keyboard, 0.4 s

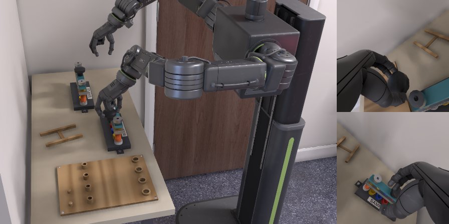R -218 642 1429, 0 100 0, -96 0 -27, 35, tips 13 15 104, 20 63 105, 5 63 105, -8 34 55, -18 33 50. L -158 710 1120, 1 100 0, 91 -1 41, 38, tips 13 -14 104, 20 -64 105, 5 -64 105, -8 -34 48, -18 -34 44. Base. Camera 856, 2 53 85, 100 -4 0

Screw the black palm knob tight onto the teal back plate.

R> x1 L> d1 r4 w84 q17 x15 index 0 1 0 ring -1 -1 -1
